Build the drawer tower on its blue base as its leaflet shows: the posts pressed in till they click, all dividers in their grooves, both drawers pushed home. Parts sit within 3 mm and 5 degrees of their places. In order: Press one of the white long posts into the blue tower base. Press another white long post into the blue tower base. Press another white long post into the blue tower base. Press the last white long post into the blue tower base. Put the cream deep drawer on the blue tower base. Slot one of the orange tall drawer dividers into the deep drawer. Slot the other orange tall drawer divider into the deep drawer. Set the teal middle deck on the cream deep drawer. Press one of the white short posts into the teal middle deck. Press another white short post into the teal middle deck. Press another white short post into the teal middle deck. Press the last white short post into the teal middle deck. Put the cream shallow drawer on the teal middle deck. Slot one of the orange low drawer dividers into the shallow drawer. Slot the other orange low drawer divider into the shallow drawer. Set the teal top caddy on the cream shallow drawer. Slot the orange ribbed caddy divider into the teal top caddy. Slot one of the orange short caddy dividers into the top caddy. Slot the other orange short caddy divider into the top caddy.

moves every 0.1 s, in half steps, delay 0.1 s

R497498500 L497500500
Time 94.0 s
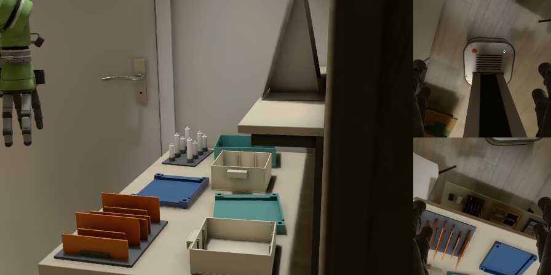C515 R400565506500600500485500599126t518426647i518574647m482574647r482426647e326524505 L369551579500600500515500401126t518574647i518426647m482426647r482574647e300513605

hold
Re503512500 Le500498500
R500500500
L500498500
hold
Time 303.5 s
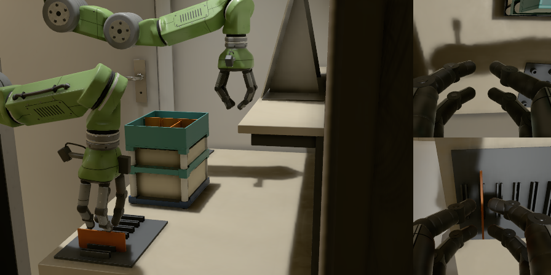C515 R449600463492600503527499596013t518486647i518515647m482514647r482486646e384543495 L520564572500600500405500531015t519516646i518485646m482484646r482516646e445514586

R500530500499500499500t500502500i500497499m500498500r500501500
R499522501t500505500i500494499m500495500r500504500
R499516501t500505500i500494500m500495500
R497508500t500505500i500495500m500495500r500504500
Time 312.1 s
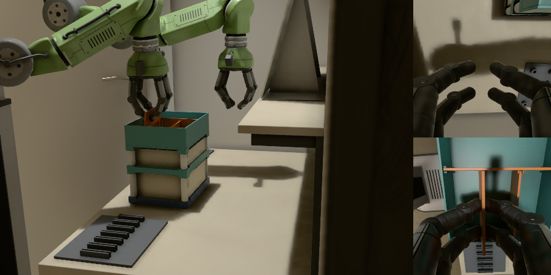C515 R466561533502600509596500472000t518495646i518507646m482506646r482494645e396527505 L520564572500600500405500531015t519516646i518485646m482484646r482516646e445515586

R497490500
R497488500497498500500
R496488501
hold
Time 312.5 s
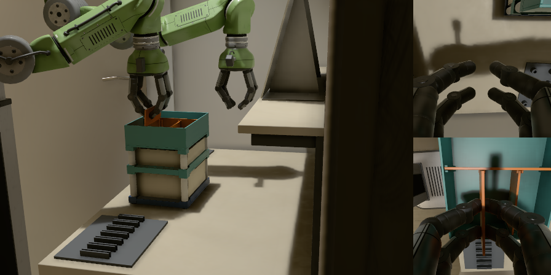C515 R466560533502600508596500473000t518495646i518507646m482506646r482494645e396525505 L520564573500600500405500531015t519516646i518485646m482484646r482516646e445515586

hold
hold
hold
R499500499500504497500
R496502498500506494500
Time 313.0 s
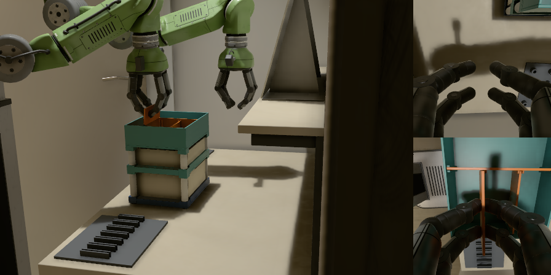C515 R466559533502600508596500473000t518495646i518507646m482506646r482494645e396525505 L520564573500600500405500531015t519516646i518485646m482484646r482516646e445515586

R493504498
R494506500e494502500
R497508500e496500498
R499508499
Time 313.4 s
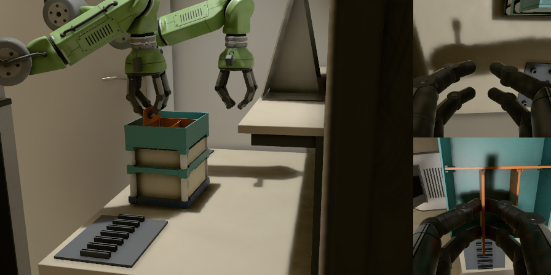C515 R466561533505600508596498471000t518495646i518507646m482506646r482494645e395526505 L520564573500600500405500531015t519516646i518485646m482484646r482516646e445514586

R501506499
hold
R501502499
R504502499500502500500
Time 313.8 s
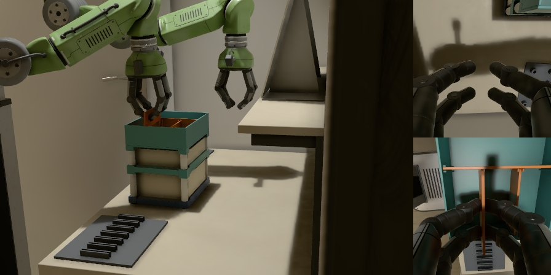C515 R466561532505600508596498471000t518495646i518507646m482506646r482494645e395526505 L520564572500600500405500531015t519516646i518485646m482484646r482516646e445514586

hold
R500502500
R496500501
R492500500
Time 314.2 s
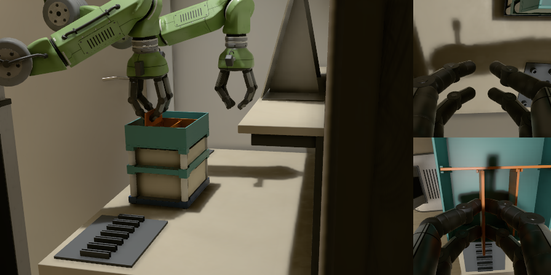C515 R467562532504600508595498470000t518495646i518507646m482506646r482494645e395527505 L520564573500600500405500531015t519516646i518485646m482484646r482516646e445514586

R490498501
R489500502
R493504501
R497508500
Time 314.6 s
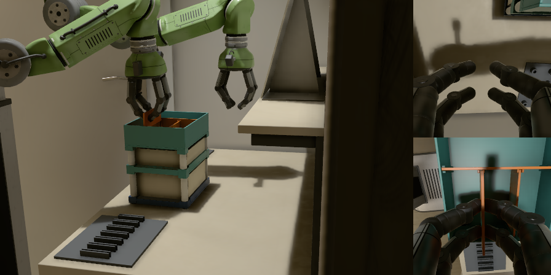C515 R466562533505600508595498470000t518495646i518507646m482506646r482494645e394527505 L520564573500600500405500531015t519516646i518485646m482484646r482516646e445514586

hold
hold
hold
R500506500497500500500
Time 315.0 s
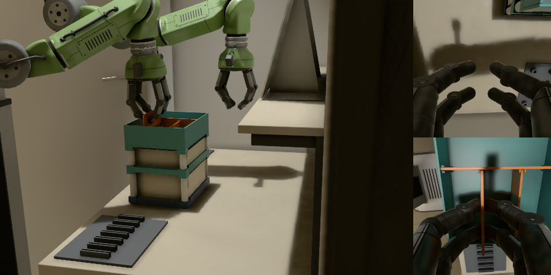C515 R466563533505600508595498470000t518495646i518507646m482506646r482494645e394528505 L520564573500600500405500531015t519516646i518485646m482484646r482516646e445514586

R500512500496500501500
R500518500
R500522500
R499526499
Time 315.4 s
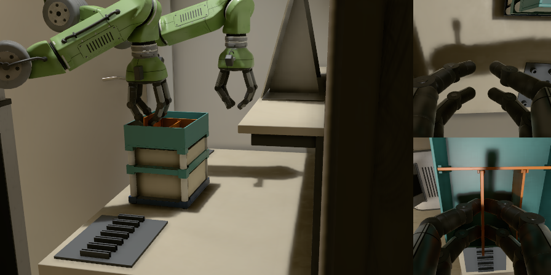C515 R466566533504600506596498470000t518495646i518507646m482506646r482494645e394529505 L520564573500600500405500531015t519516646i518485646m482484646r482516646e445514586

R497526500
R497520500
R499512499t500520489i500470481m500471483r500527484
Rt500507497i500489495m500489496r500510496
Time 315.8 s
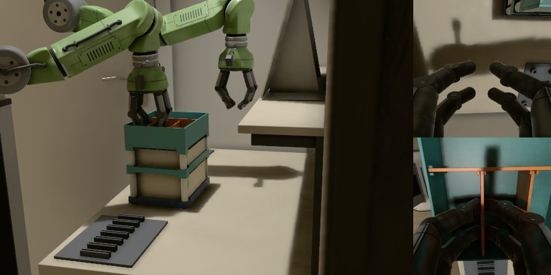C515 R466571533504600506596498470000t518495646i518507646m482506646r482494645e394531505 L520564573500600500405500531015t519516646i518485646m482484646r482516646e445514586

Rt500499500i500501500m500501500r500499500
Rt500499500i500501500
Rt500499499i500501499m500501499r500499499
Rt500498499i500501499m500502499r500499499
Rt500494500i500505500m500506500r500495500
